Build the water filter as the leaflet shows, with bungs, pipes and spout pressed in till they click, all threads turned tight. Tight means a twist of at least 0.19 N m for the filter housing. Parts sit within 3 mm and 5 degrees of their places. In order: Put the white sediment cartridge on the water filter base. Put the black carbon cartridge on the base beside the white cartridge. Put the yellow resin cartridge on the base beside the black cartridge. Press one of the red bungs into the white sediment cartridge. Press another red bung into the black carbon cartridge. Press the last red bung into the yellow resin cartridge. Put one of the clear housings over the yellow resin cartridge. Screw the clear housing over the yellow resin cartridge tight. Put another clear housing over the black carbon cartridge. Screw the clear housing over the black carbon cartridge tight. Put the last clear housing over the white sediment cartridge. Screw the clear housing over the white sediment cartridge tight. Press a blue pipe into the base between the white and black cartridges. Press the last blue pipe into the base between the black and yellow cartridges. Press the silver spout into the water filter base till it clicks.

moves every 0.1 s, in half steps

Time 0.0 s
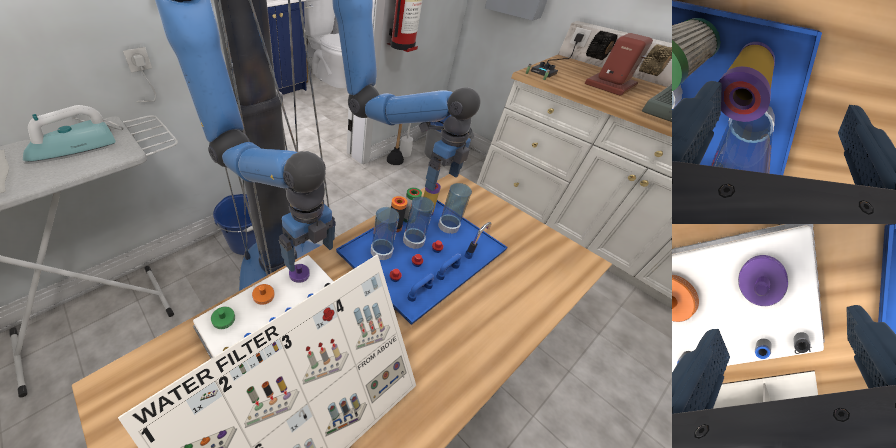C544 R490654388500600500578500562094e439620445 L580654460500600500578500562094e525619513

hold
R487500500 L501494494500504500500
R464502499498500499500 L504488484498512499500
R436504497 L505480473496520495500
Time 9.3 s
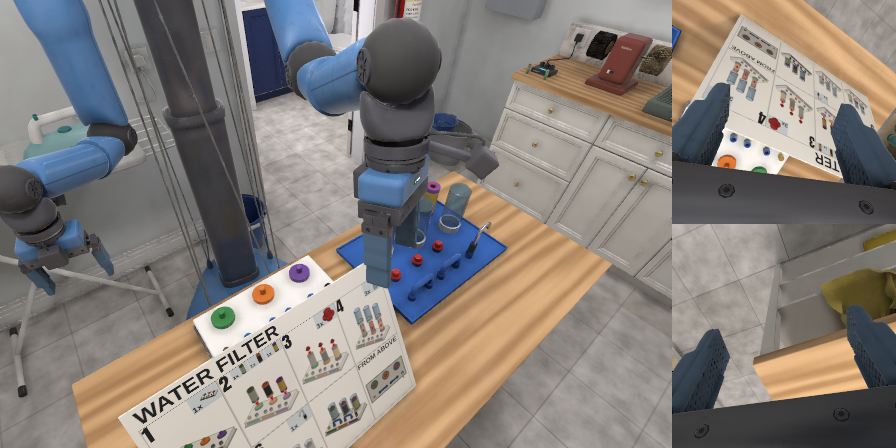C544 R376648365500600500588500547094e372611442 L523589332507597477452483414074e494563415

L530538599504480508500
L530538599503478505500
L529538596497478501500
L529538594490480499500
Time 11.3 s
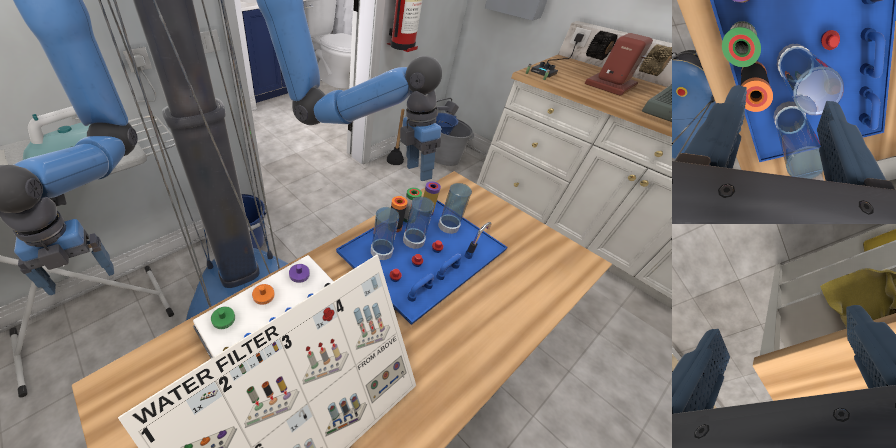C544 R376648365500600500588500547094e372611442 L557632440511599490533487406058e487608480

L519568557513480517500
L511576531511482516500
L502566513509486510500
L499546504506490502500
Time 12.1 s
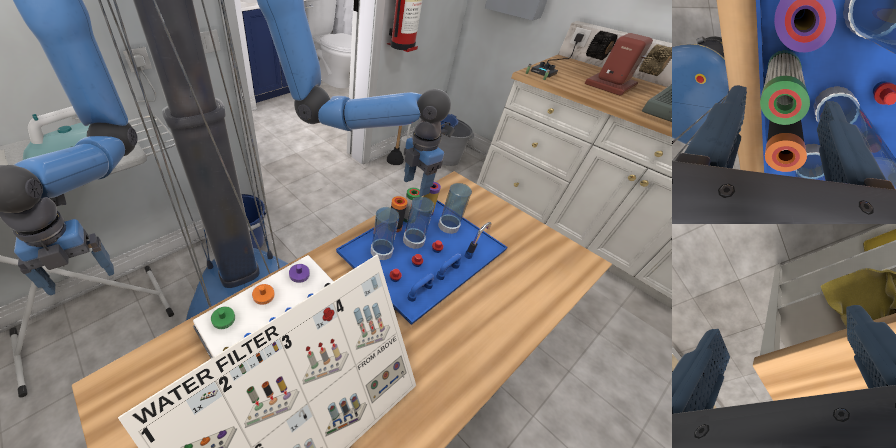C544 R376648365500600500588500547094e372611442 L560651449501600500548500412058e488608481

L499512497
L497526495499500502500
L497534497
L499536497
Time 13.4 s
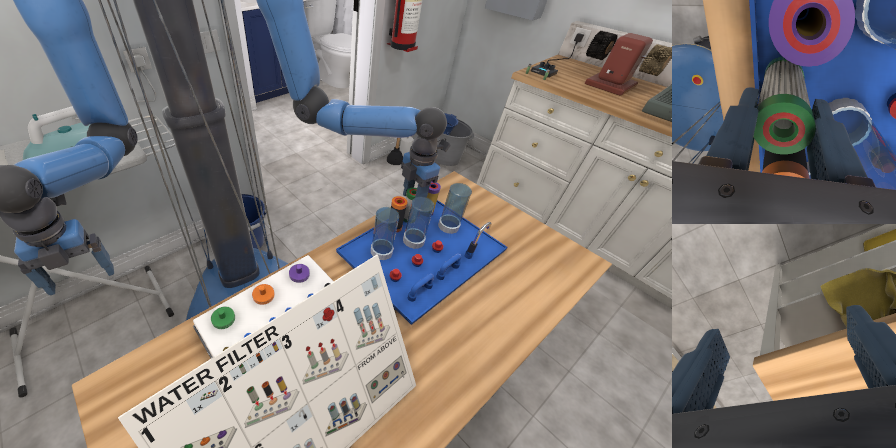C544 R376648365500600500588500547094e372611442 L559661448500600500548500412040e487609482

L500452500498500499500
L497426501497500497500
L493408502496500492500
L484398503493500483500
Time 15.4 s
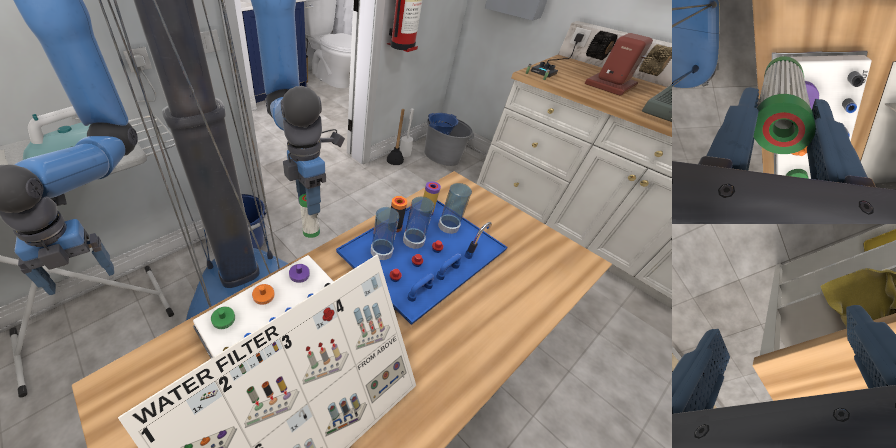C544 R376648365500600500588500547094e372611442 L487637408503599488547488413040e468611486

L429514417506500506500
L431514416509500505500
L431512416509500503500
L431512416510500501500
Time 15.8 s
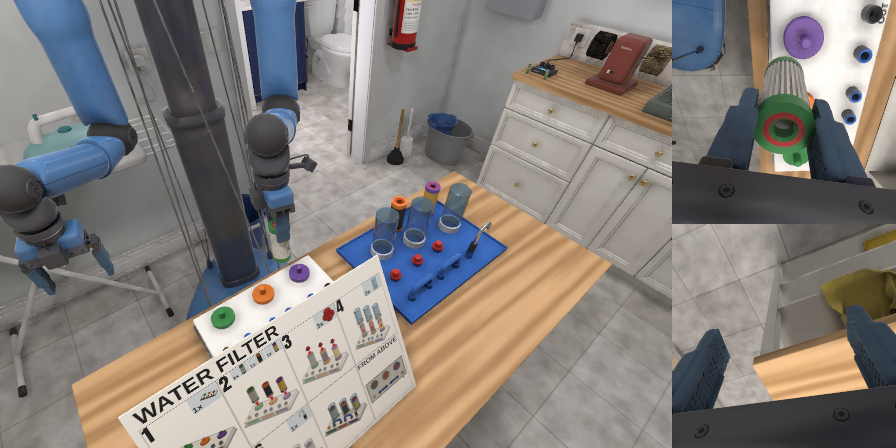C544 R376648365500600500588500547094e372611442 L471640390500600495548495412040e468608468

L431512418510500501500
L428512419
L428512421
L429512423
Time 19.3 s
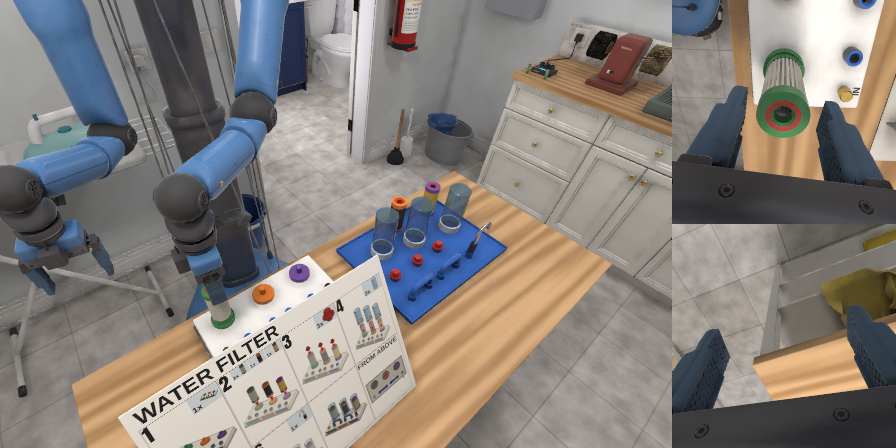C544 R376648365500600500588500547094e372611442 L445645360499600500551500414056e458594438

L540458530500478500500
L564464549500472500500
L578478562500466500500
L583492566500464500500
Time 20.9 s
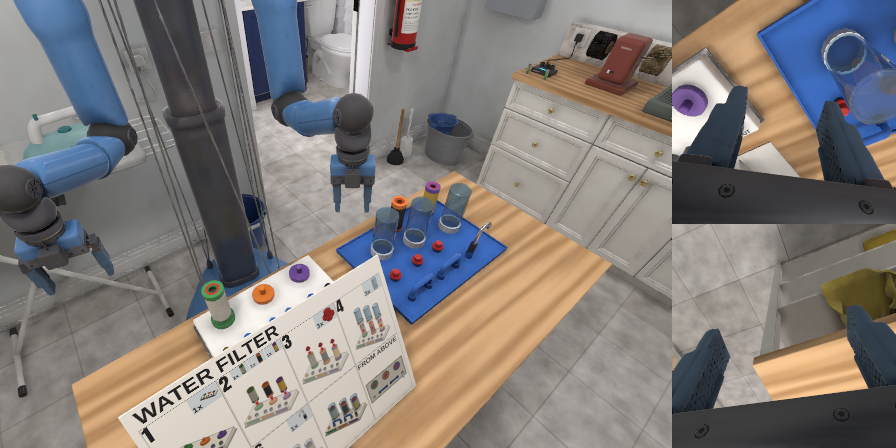C544 R376648365500600500588500547094e372611442 L516640415504600493600496500056e473610481

L586504565502466501500
L588504565503464499500
L586508565504464501500
L583514562505466504500
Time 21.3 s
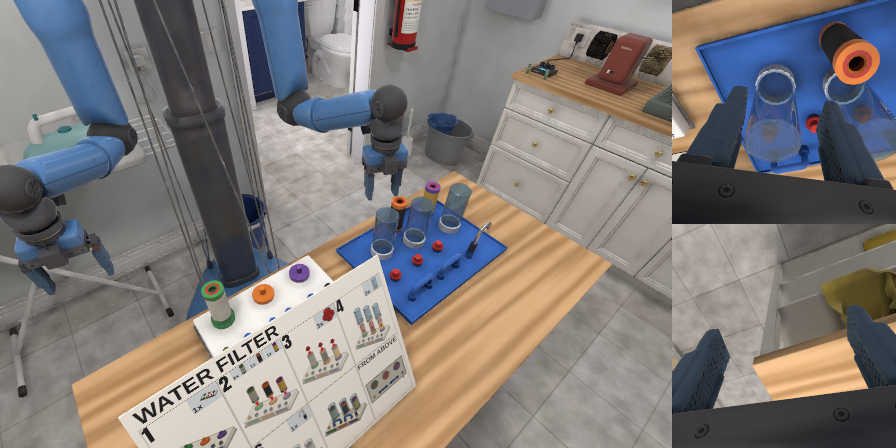C544 R376648365500600500588500547094e372611442 L535642430503600495596498527056e476610482

L576524557507468504500
L566534548507470504500
L544540532505478504500
L520538515502484501500
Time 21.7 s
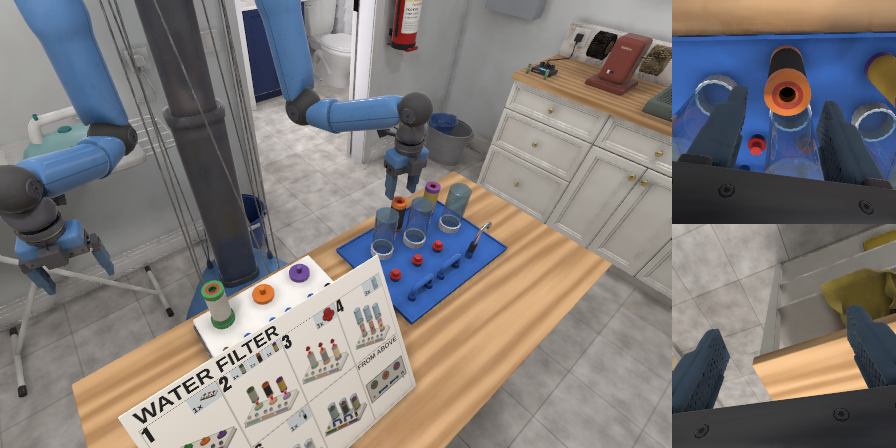C544 R376648365500600500588500547094e372611442 L547649439500600499589500546056e482609481

L507522504
hold
hold
hold
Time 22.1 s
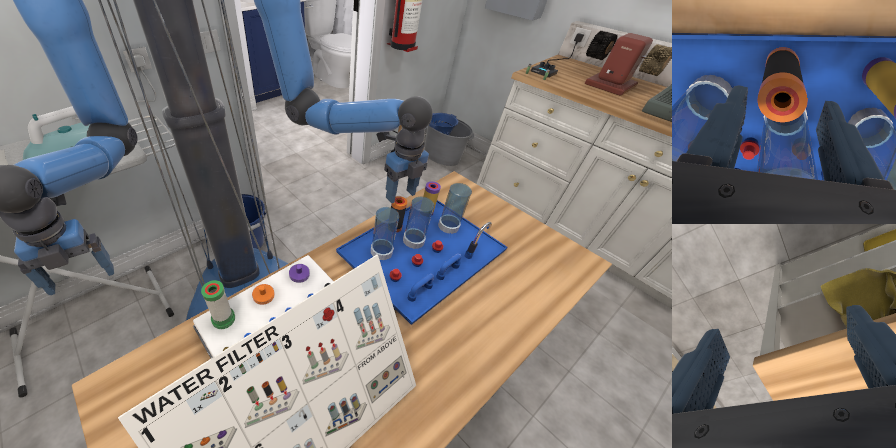C544 R376648365500600500588500547094e372611442 L547651439501600500588500548056e482610481

L500514500
L499530497501500503500
L499534497
L499532497
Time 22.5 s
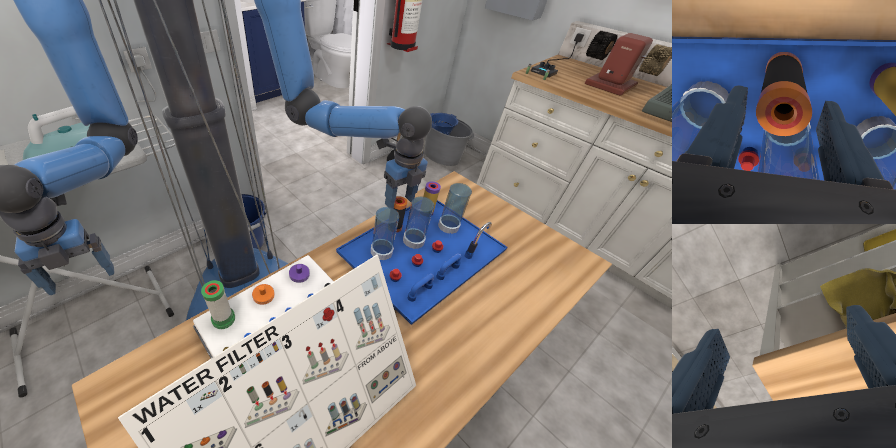C544 R376648365500600500588500547094e372611442 L547657438499600500588500548056e481610481

L498528499
L500522500500500500478
L500512500
L502504501
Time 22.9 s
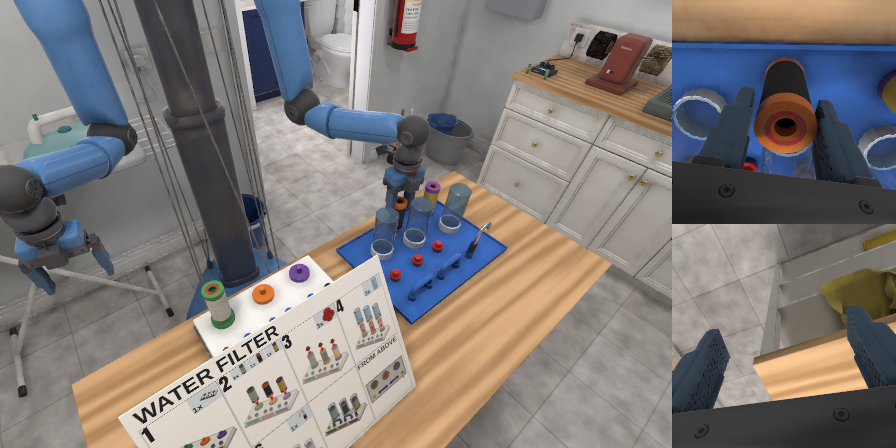C544 R376648365500600500588500547094e372611442 L547661438499600500588500548040e481610482

hold
hold
hold
L500500500501500498494
hold
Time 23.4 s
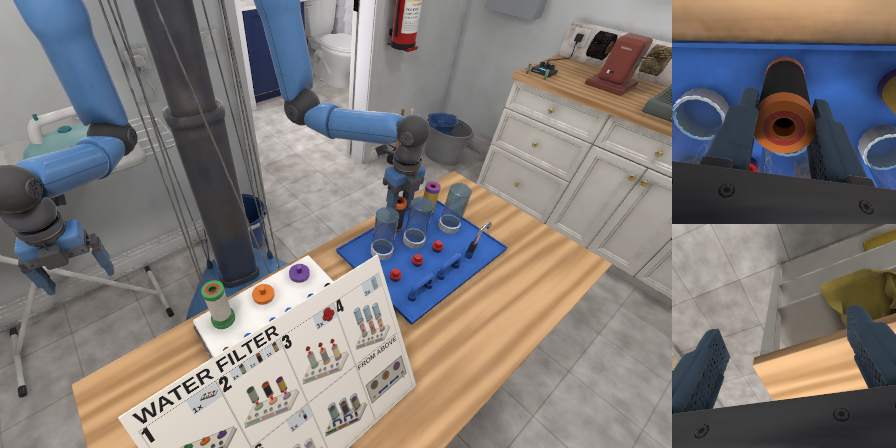C544 R376648365500600500588500547094e372611442 L547661438500600500588500548040e481610482

hold
hold
L500488500
L496472499
L482458492
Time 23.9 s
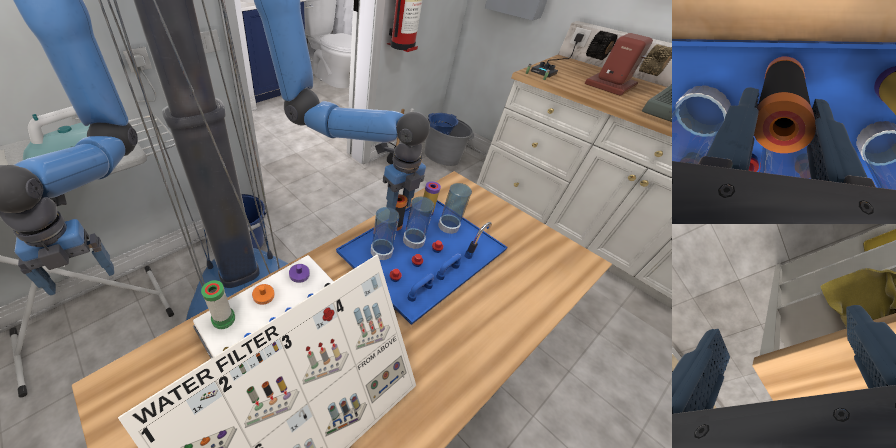C544 R376648365500600500588500547094e372611442 L547658438500600500588500548040e481610482

L463450483
L439454473
L419466466
L410478461
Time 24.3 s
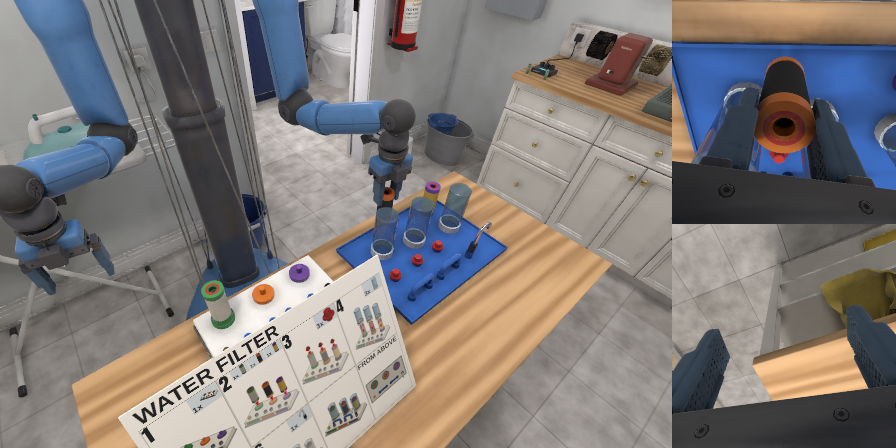C544 R376648365500600500588500547094e372611442 L534649433501600501588499548040e476610483

L407484458
L407490458497500501500
L409492457
L410492453497500501500
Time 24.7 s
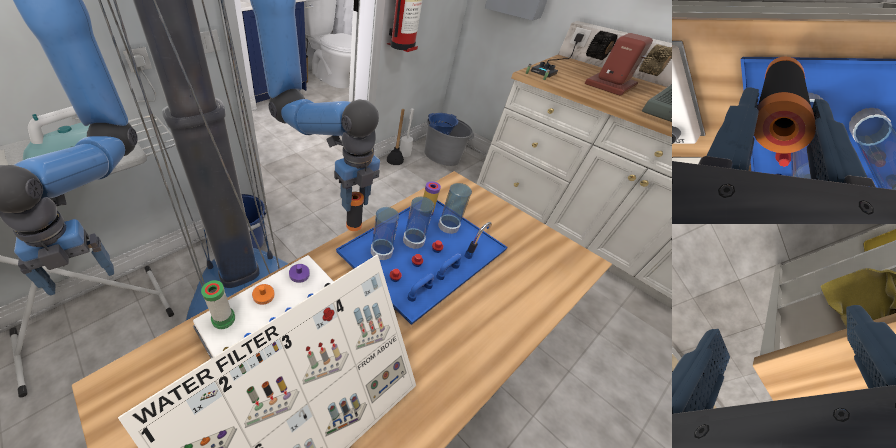C544 R376648365500600500588500547094e372611442 L514646423501600500588499548040e470611486

L412492447496500499500
L416492442
L418492436496500501500
L422492431
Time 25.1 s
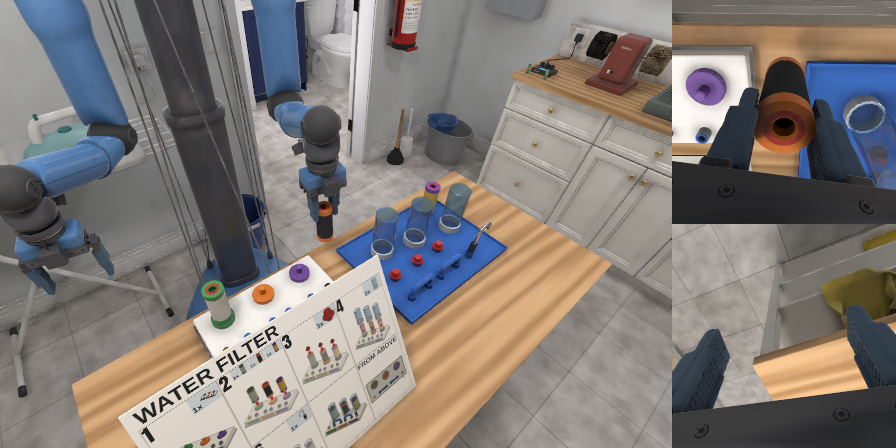C544 R376648365500600500588500547094e372611442 L495645411502600498588499548040e469611484

L425492428
L430490426499500502500
L433490423501500503500
L436492419503500503500
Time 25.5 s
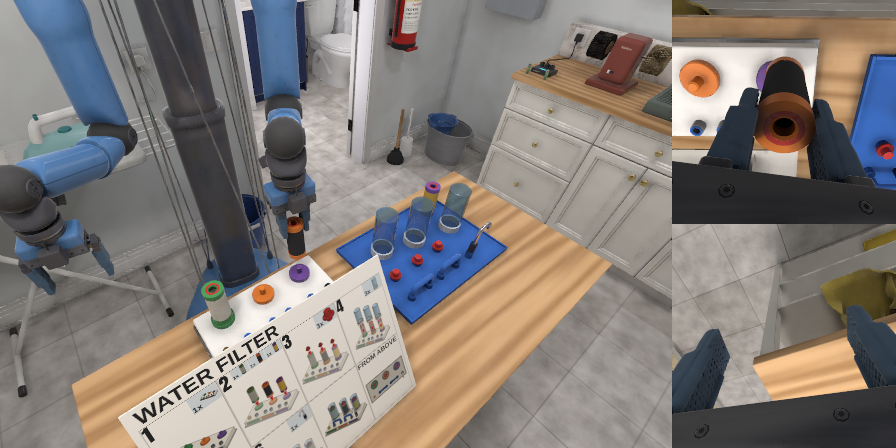C544 R376648365500600500588500547094e372611442 L479643395501600498588500548040e469609471

L436492419
L440496423502500501500
L445502431
L461512453
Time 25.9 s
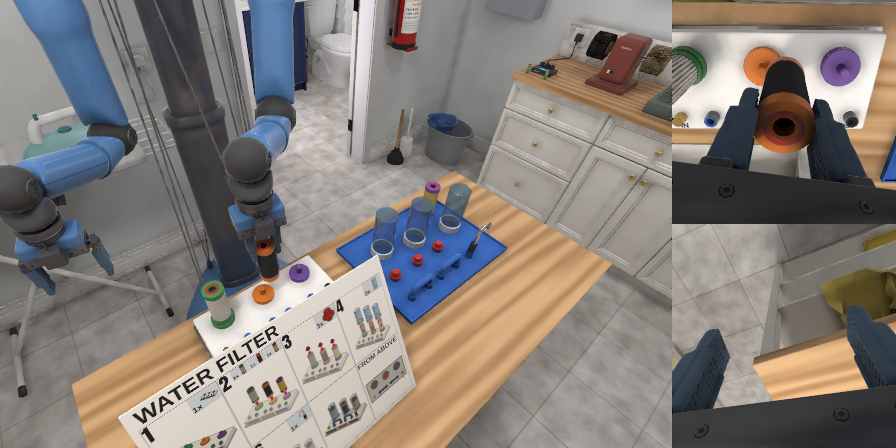C544 R376648365500600500588500547094e372611442 L466642378501600501588499548040e466604455

L479518474
L492514491
hold
hold
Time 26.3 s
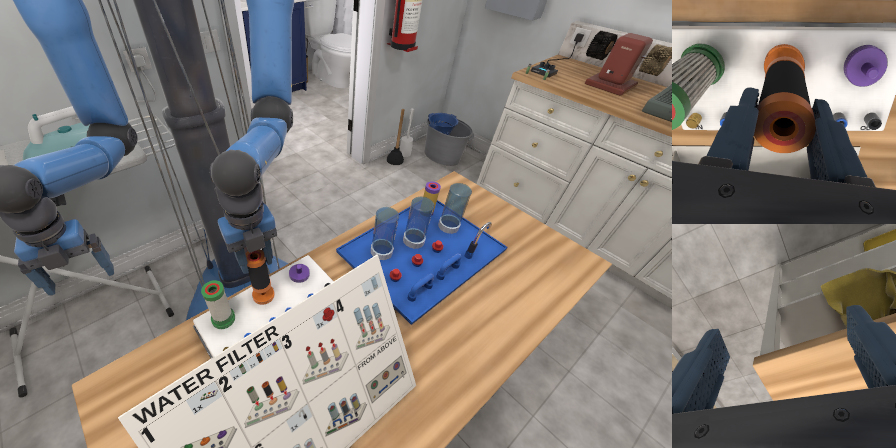C544 R376648365500600500588500547094e372611442 L463645375500600500588500548040e465603453

hold
L501510498499500502500
L501522498
L500524500499500502500
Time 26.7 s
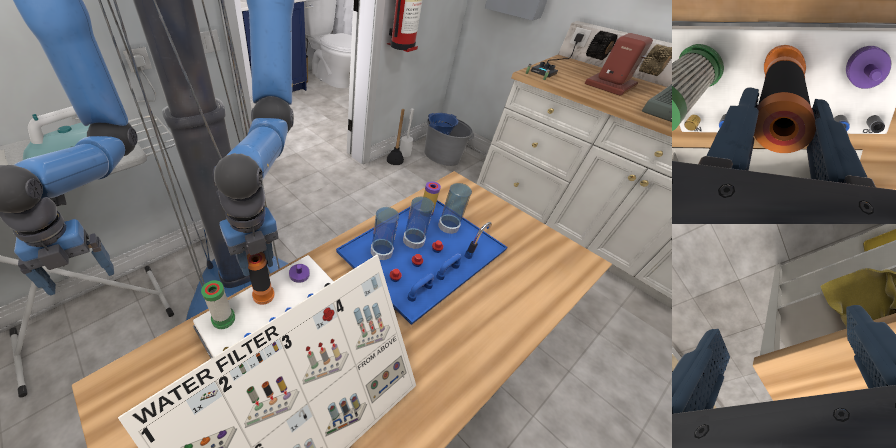C544 R376648365500600500588500547094e372611442 L463648374499600500588501548040e466603453

L500522500
L500518500
L500512500
L500506500
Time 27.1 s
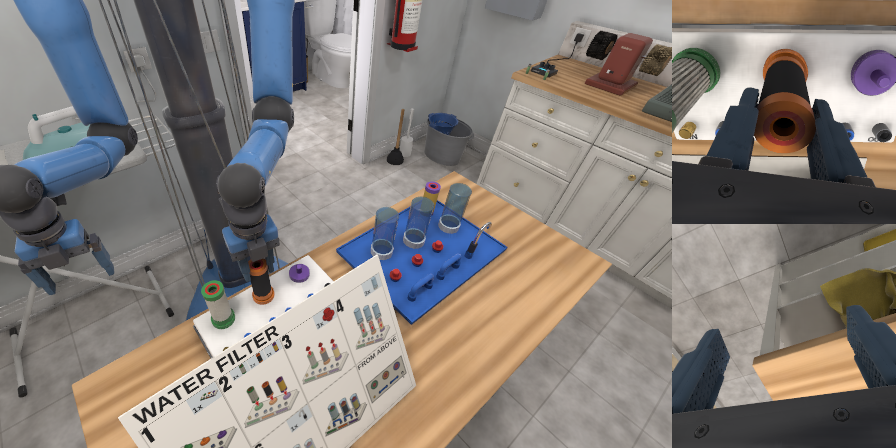C544 R376648365500600500588500547094e372611442 L463652374499600500588501548040e466603454

hold
hold
L500500500500500500516
hold
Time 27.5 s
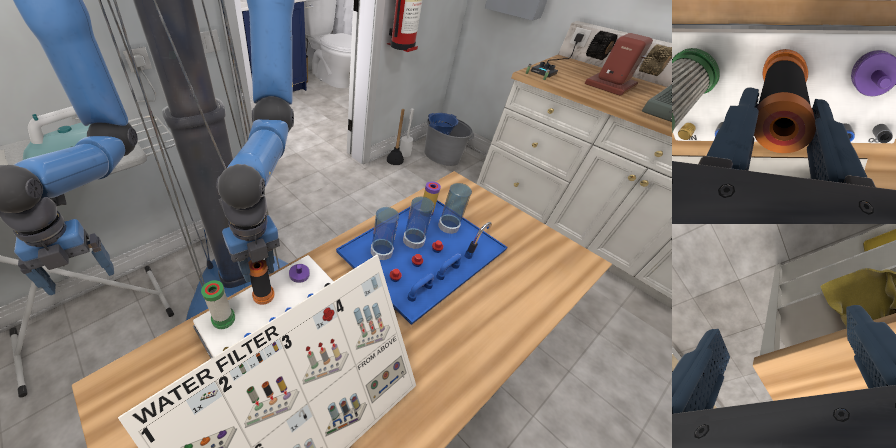C544 R376648365500600500588500547094e372611442 L463652374499600500588501548041e466603454

L500498500
hold
hold
hold
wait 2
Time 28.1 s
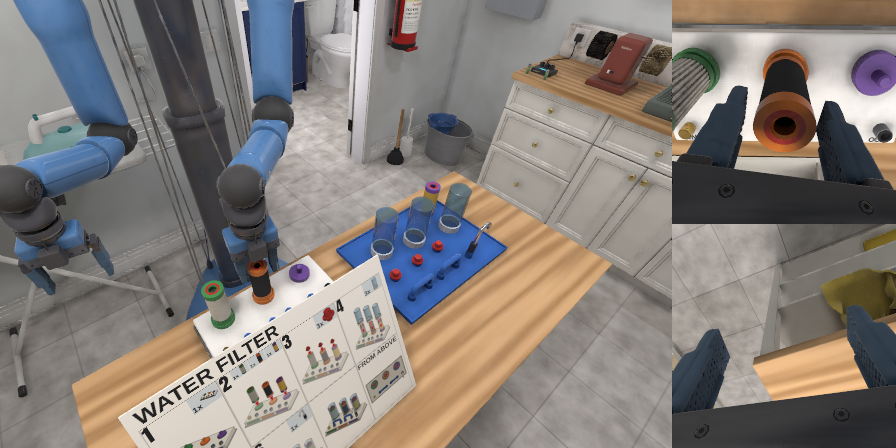C544 R376648365500600500588500547094e372611442 L463652374499600500588501548056e466603454

L499484502
L501466503
L508458507500498500500
L517456518
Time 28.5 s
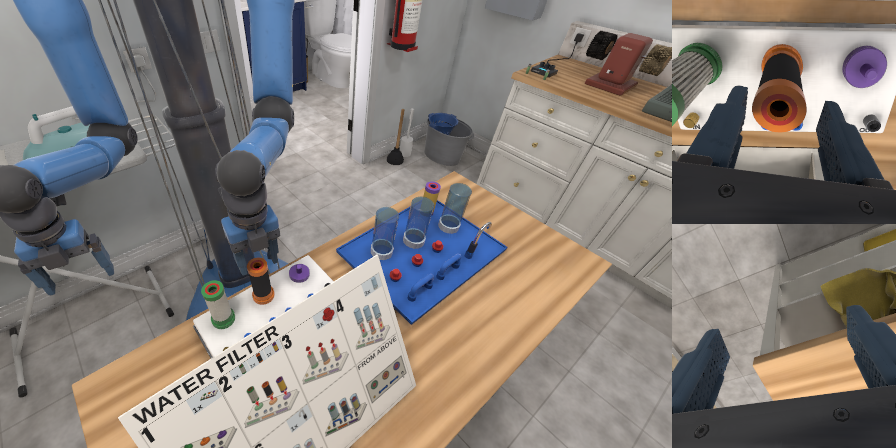C544 R376648365500600500588500547094e372611442 L464645375499600500588501548056e466603454

L538462542498498499500
L559474562496496501500
L570488574494496500500
L574500580494496498500
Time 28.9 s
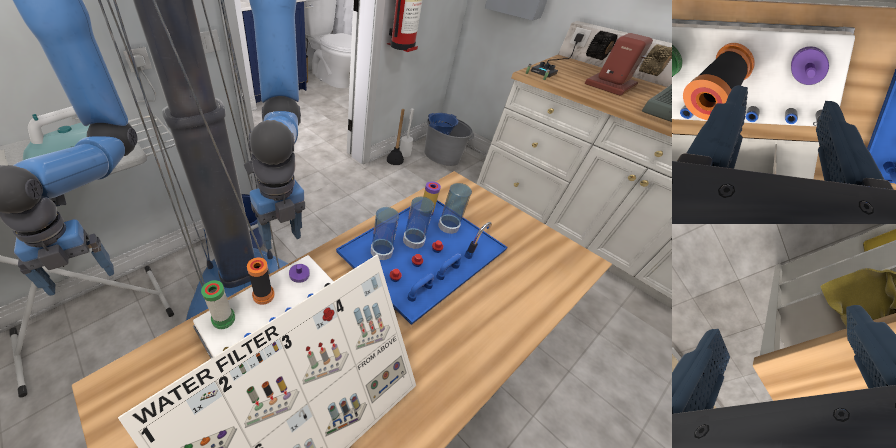C544 R376648365500600500588500547094e372611442 L477640389499600495586503550056e469607465

L574506580497496497500
L575510578499496497500
L576512576501496498500
L579512573503496497500
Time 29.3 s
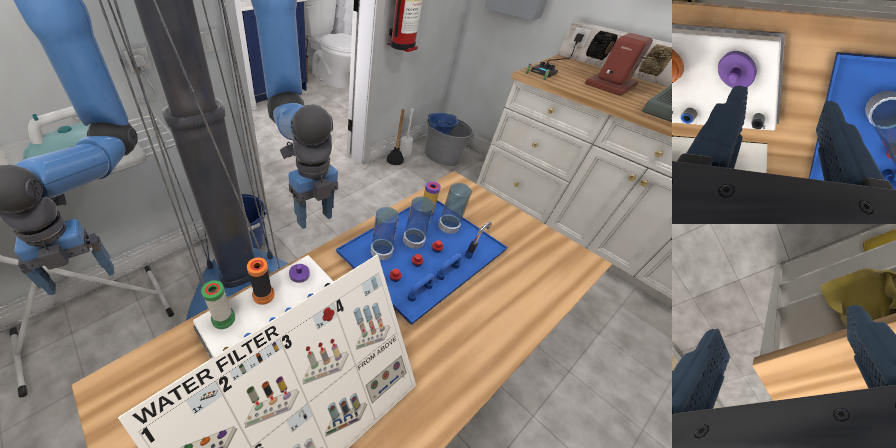C544 R376648365500600500588500547094e372611442 L494642407500600494585503553056e470611480

L583512572503496497500
L584512570504496499500
L587510567504496499500
L590510564504496499500
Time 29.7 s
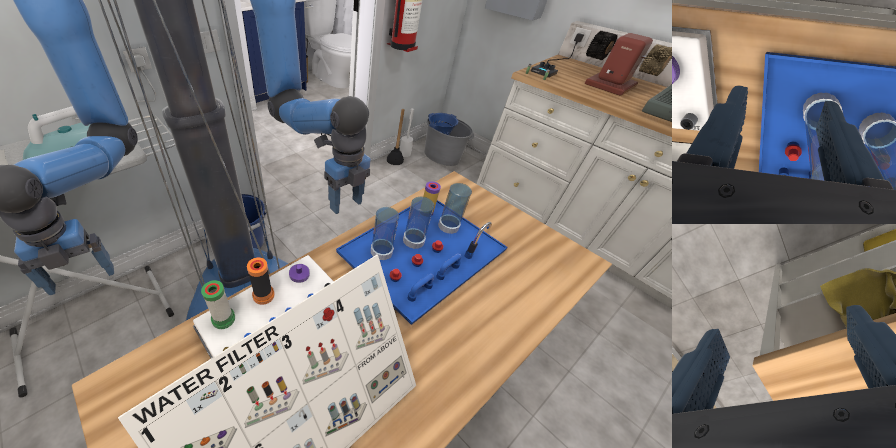C544 R376648365500600500588500547094e372611442 L513644422500600497583502556056e470611486

L592512560504496499500
L593512557504496499500
L593510555504496501500
L595510555
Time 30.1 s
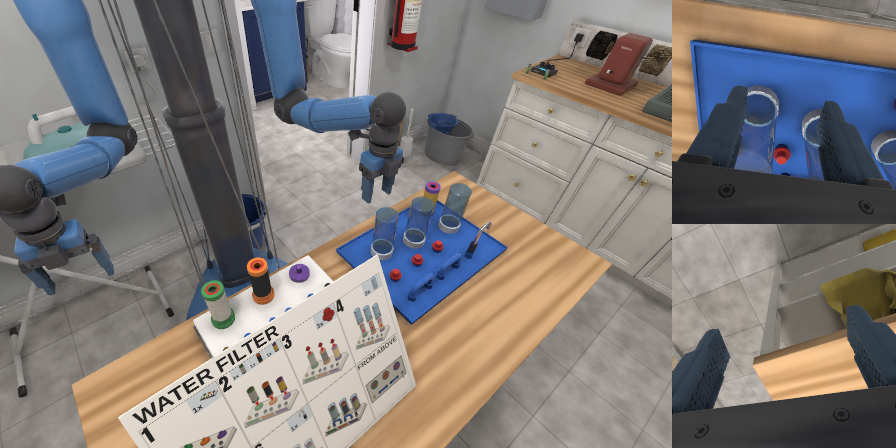C544 R376648365500600500588500547094e372611442 L533647435499600499581502558056e474611485

L598510554503496499500
L599510552
L599510550501496498500
L598510548501496498500
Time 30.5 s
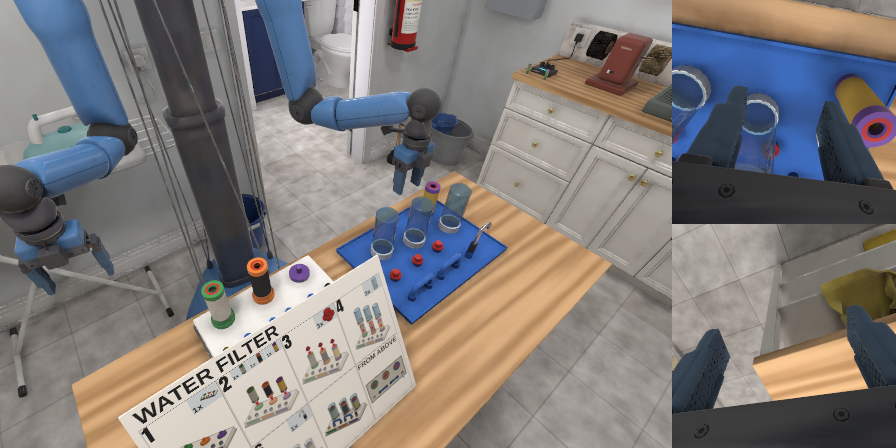C544 R376648365500600500588500547094e372611442 L555649447499600499580501561056e484609482

L595510545501496498500
L589508543
L571506534503498499500
L549504523
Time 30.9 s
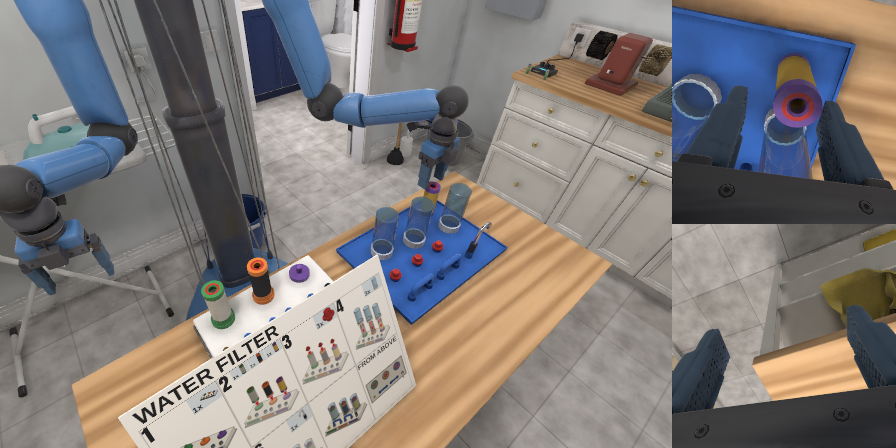C544 R376648365500600500588500547094e372611442 L572651455499600500578501562056e496606481

L524502510501498498500
hold
hold
hold
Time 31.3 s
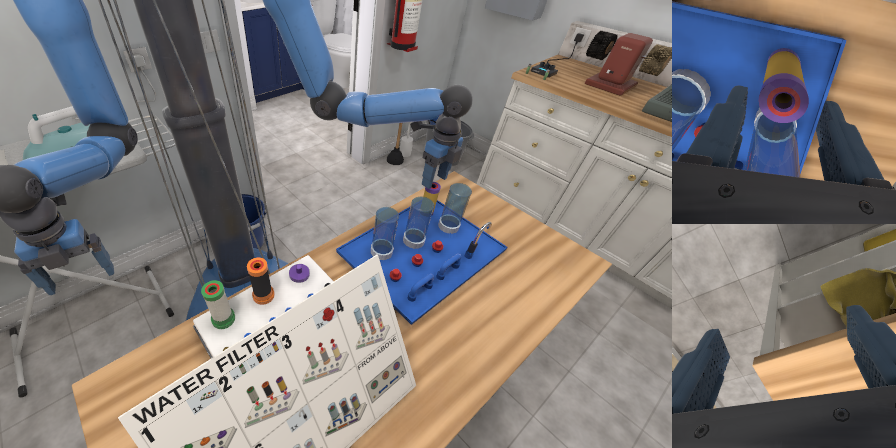C544 R376648365500600500588500547094e372611442 L573651456500600500578500563056e499605481

hold
L503514499
L503528499500502500500
L501534498
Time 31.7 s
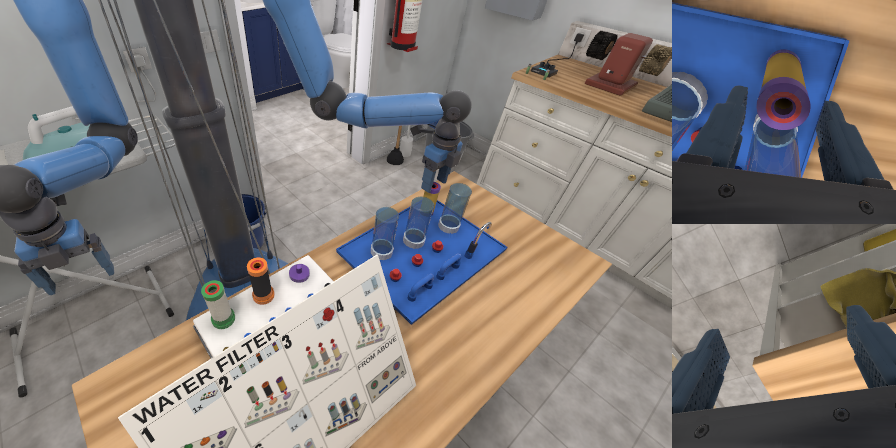C544 R376648365500600500588500547094e372611442 L574655456500600500578500562056e498605480

L498532499
L498528499
L500522500500500500478
L500512500
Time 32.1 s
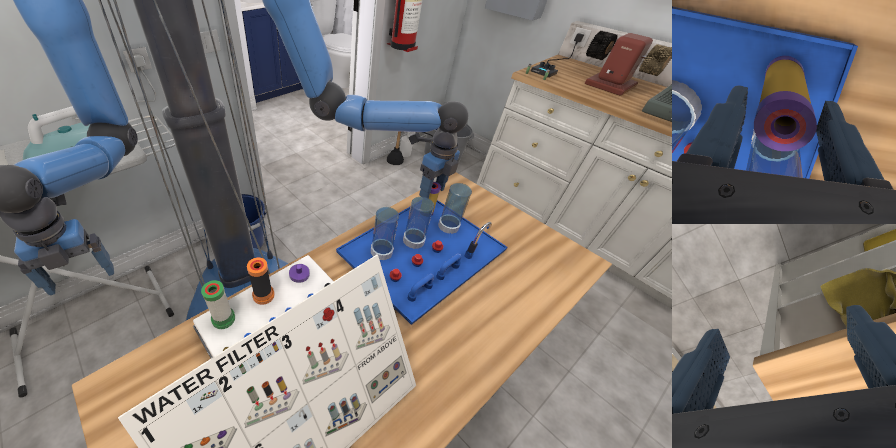C544 R376648365500600500588500547094e372611442 L573661455499600500578500562056e498605481

hold
L500500500
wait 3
L500500500500500500493
hold
hold
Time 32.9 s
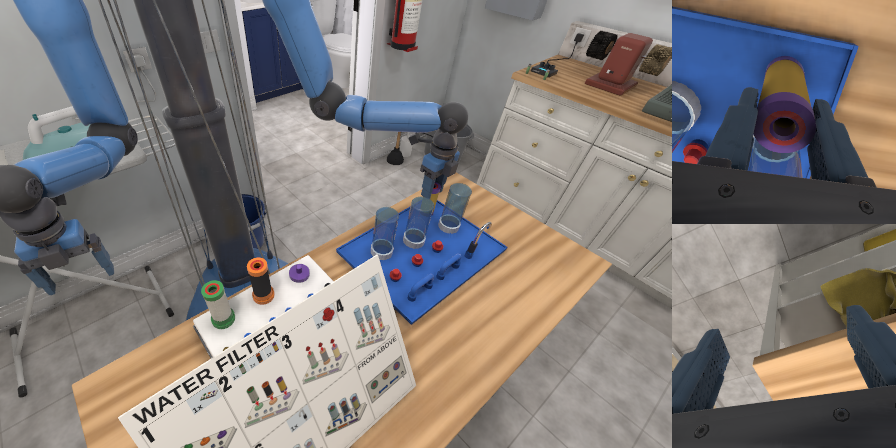C544 R376648365500600500588500547094e372611442 L574661455500600500578500562041e498605481

L498486499
L494472498
L472466489
L446466478
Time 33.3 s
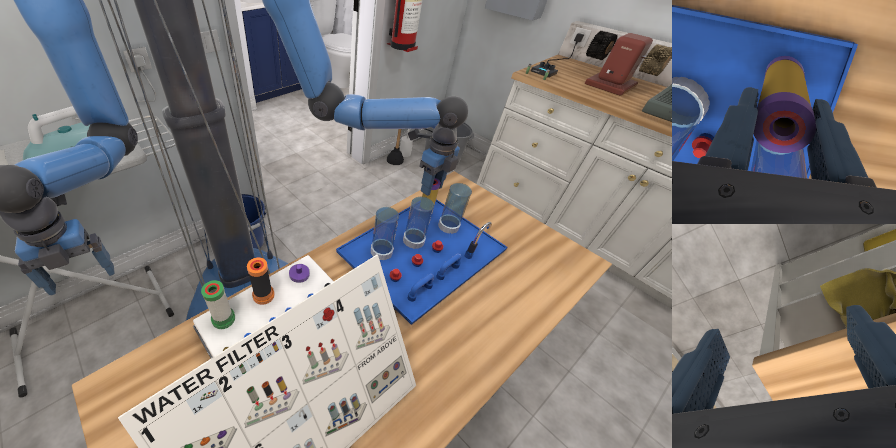C544 R376648365500600500588500547094e372611442 L571657454500600500578500562041e496606481

L424474468
L409480463500500500500
L403484461
L404486459
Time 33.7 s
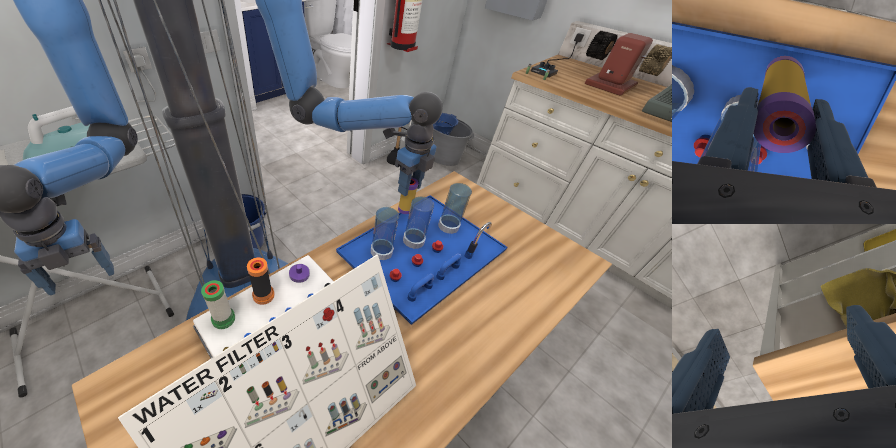C544 R376648365500600500588500547094e372611442 L552652446500600500578499562041e483610483

L407488456
L408488454
L409488450
L410488447
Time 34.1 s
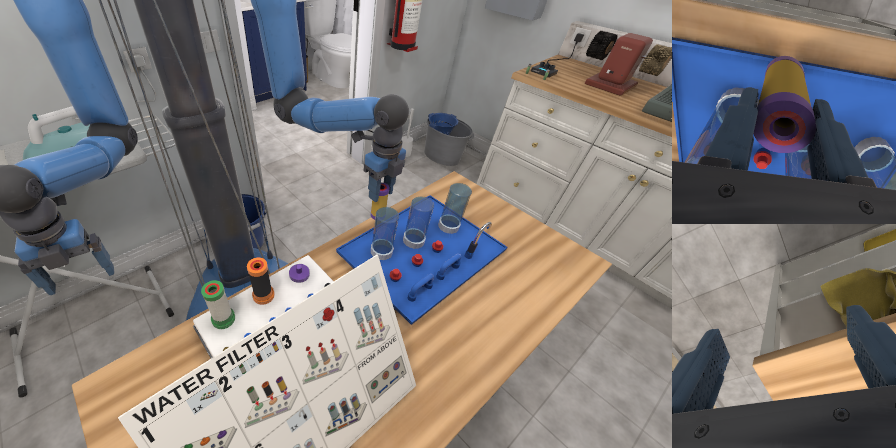C544 R376648365500600500588500547094e372611442 L531649436500600500578499562041e472611486

L414486442498500499500
L417486438
L419486433497500501500
L421486429496500501500
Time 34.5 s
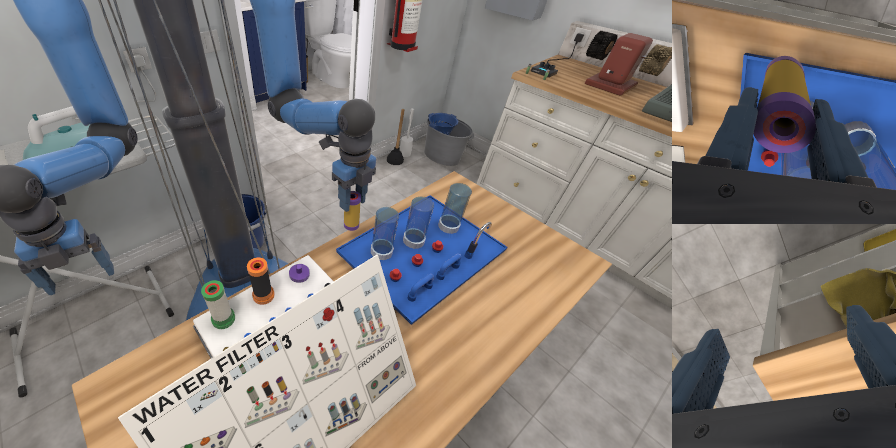C544 R376648365500600500588500547094e372611442 L512646423501600500578499562041e470611486

L426488426494500498500
L428488425
L427486423496500501500
L430486419
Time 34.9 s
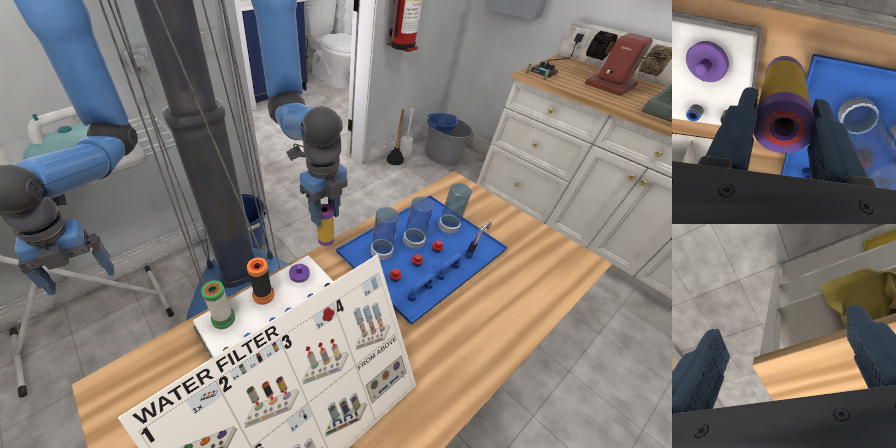C544 R376648365500600500588500547094e372611442 L496643407502600497578500562041e471611480

L436492421499500502500
L442498428503500503500
L458510448503500503500
L479518470504500501500
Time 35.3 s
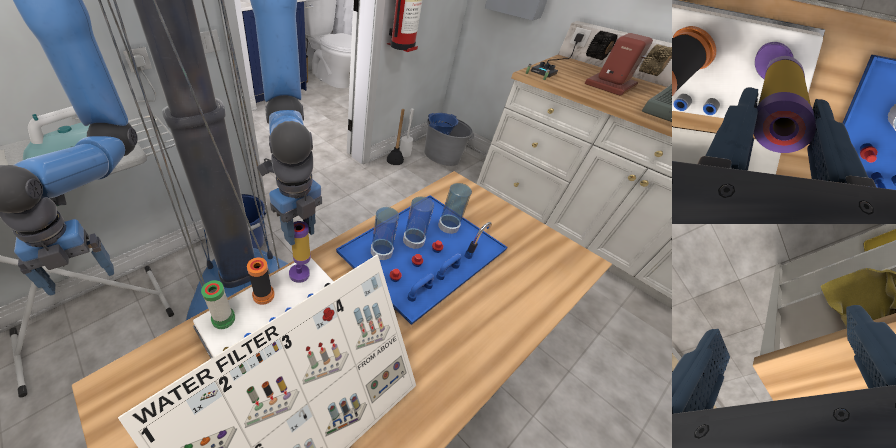C544 R376648365500600500588500547094e372611442 L483643392501600499578500562041e471608468

L492512487
hold
hold
hold
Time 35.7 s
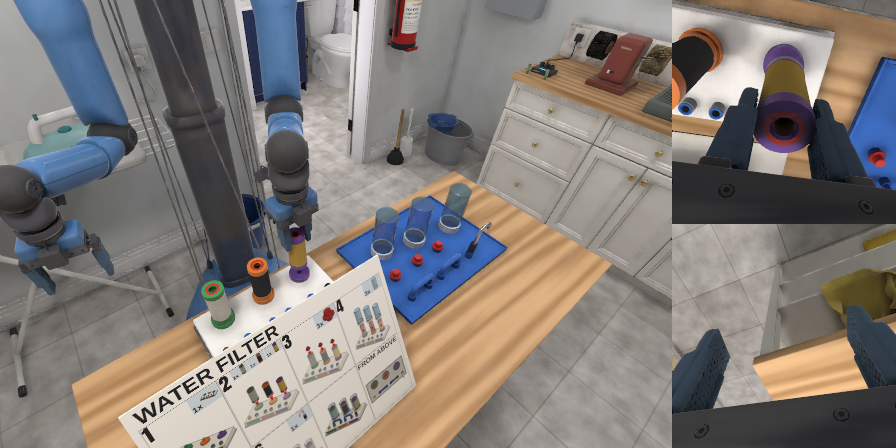C544 R376648365500600500588500547094e372611442 L482645390501600500578500562041e471608467

L503504497499500502500
L504508495
L501514498499500502500
L500518500
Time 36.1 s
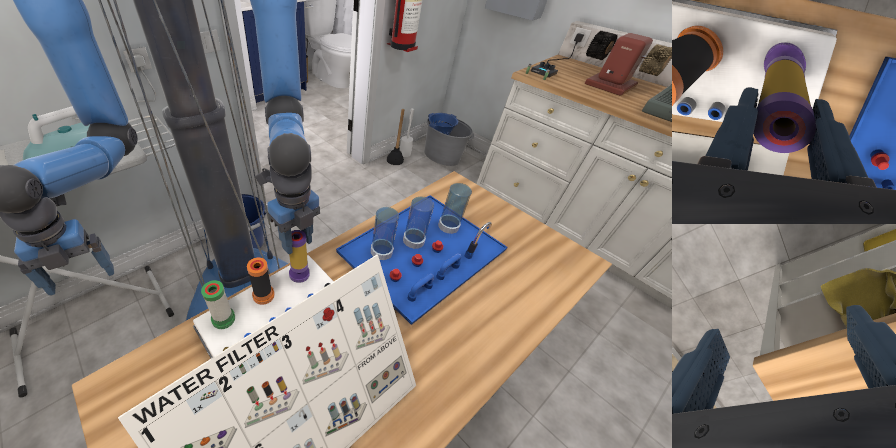C544 R376648365500600500588500547094e372611442 L483647390500600499578501562041e471608467

L499522502
L499522502
L499518502
L500512500
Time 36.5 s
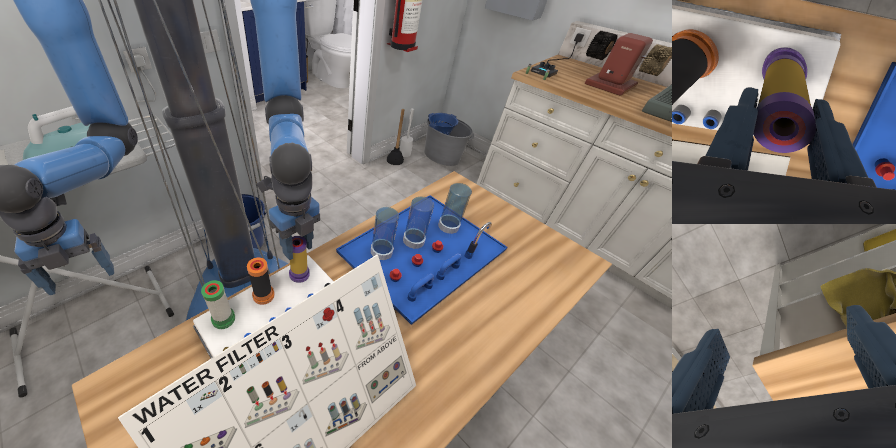C544 R376648365500600500588500547094e372611442 L483652390499600499578501562041e471608468

hold
hold
L500502500500500500515
L500500500
hold
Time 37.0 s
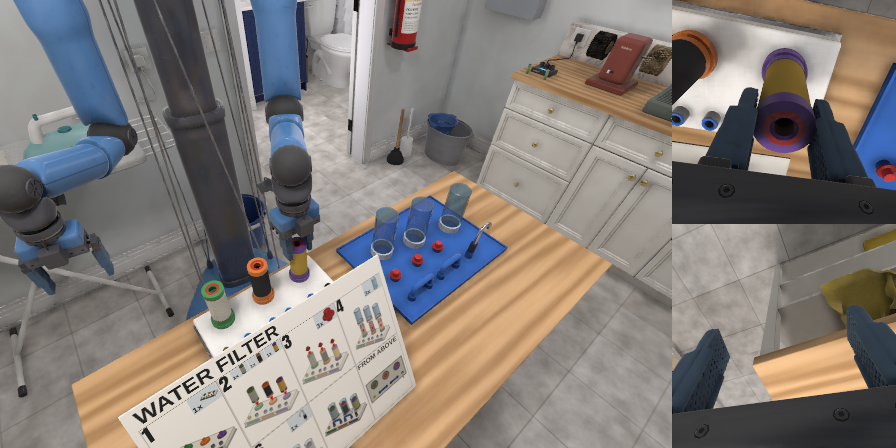C544 R376648365500600500588500547094e372611442 L483652390500600499578501562041e471608468

hold
hold
hold
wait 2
L500482500
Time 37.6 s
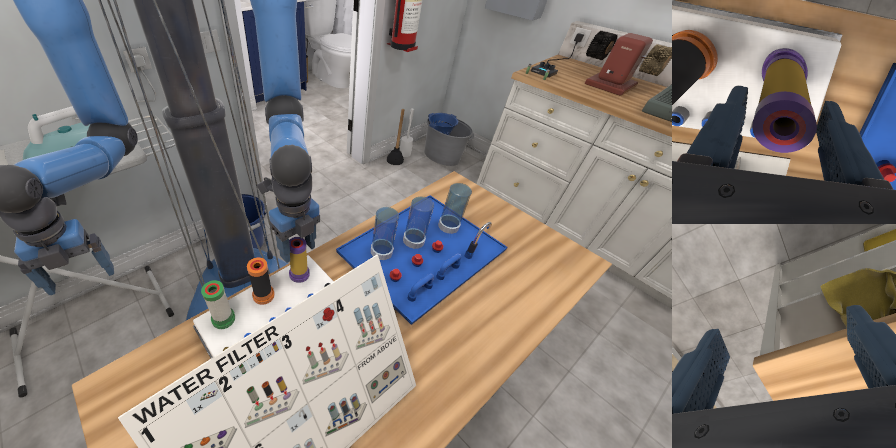C544 R376648365500600500588500547094e372611442 L483652390500600499578501562056e471608468

L500466500500498500500
L503462499502492501500
L509464497502486501500
L527472490500478500500
